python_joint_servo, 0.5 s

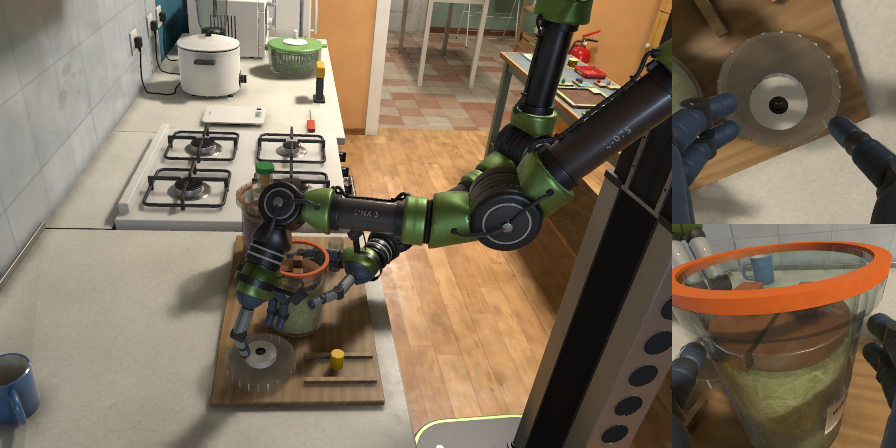R joints -17 -6 77 106 -37 -18, 577 -17 108, 97 21 -15, 21 -98 0, 120, tips 0 -69 145, 12 68 146, -12 68 146. L joints -17 31 57 -39 -76 -104, 665 111 92, 0 0 -100, 60 80 0, 67, tips 0 43 146, 12 -42 146, -12 -42 147. Torso joints 798. Base. Camera 669 843 774, -14 -84 -53, -99 13 6
right.servo_j([-0.295, -0.110, 1.341, 1.844, -0.641, -0.323])
right.gripper.move(0.120)
right.move_thumb(0.000, -0.069, 0.145)
right.move_index(0.012, 0.068, 0.146)
right.move_middle(-0.012, 0.068, 0.146)
left.servo_j([-0.300, 0.534, 1.000, -0.676, -1.320, -1.819])
left.gripper.move(0.067)
left.move_thumb(0.000, 0.043, 0.146)
left.move_index(0.012, -0.042, 0.146)
left.move_middle(-0.012, -0.042, 0.147)
torso.move(0.798)
base.move(0.000, 0.000, 0.000)

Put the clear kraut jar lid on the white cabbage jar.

right.servo_j([-0.291, -0.083, 1.310, 1.843, -0.645, -0.320])
left.servo_j([-0.301, 0.541, 0.972, -0.679, -1.304, -1.805])
left.gripper.move(0.068)
left.move_middle(-0.012, -0.042, 0.146)
